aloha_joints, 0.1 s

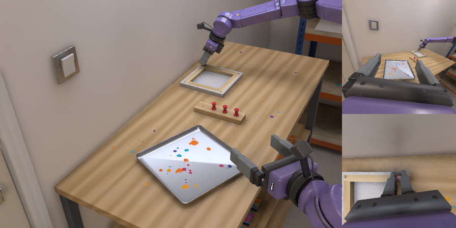R joints 83 57 77 56 76 56 0, 656 -532 41, 43 -10 -90, -23 -97 0, 15. L joints 123 114 60 112 -4 -62 115, 456 382 300, 60 -80 -7, -80 -60 -5, 94. Torso joints 782. Base. Camera 503 1014 819, 17 -81 -56, -98 -17 -5
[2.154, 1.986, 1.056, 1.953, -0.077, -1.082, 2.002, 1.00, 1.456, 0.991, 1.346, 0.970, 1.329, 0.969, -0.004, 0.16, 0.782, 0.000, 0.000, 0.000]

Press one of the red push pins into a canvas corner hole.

[2.154, 1.985, 1.059, 1.953, -0.077, -1.082, 2.005, 1.00, 1.471, 0.993, 1.339, 0.974, 1.329, 0.999, -0.016, 0.00, 0.782, 0.000, 0.000, 0.000]
